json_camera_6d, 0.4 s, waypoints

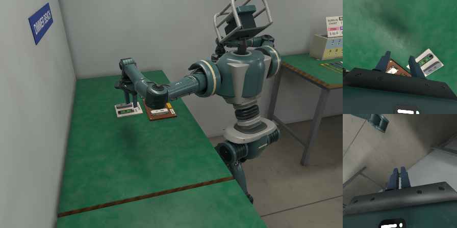R 326 -290 1777, 2 86 51, -97 -11 22, 7. L -206 -55 1338, 2 86 50, -72 -33 60, 50. Base. Camera 1560, -2 -86 -50
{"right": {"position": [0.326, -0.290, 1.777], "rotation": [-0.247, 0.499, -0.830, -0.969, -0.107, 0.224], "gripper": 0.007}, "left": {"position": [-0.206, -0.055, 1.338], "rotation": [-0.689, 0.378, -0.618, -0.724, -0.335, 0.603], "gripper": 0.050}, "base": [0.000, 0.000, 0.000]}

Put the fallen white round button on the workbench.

{"right": {"position": [0.326, -0.289, 1.778], "rotation": [-0.247, 0.499, -0.831, -0.969, -0.105, 0.225], "gripper": 0.005}, "left": {"position": [-0.206, -0.055, 1.338], "rotation": [-0.689, 0.378, -0.618, -0.724, -0.335, 0.603], "gripper": 0.050}, "base": [0.014, -0.007, 0.169]}
